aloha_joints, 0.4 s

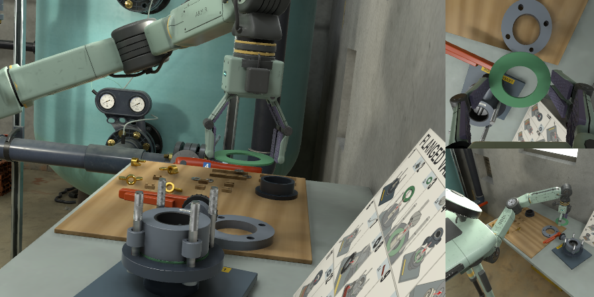R joints -23 111 80 71 -108 -106 22, 780 -153 180, -1 0 -100, 96 27 -1, 95. Torso joints 582. Base. Camera 827 -1082 376, -9 98 -20, 99 10 8
[-0.401, 1.946, 1.397, 1.235, -1.888, -1.854, 0.386, 0.79, 0.582, 0.000, 0.000, 0.000]

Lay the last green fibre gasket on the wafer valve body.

[-0.211, 1.948, 1.378, 1.277, -1.900, -1.855, 0.475, 0.76, 0.582, 0.000, 0.000, 0.000]
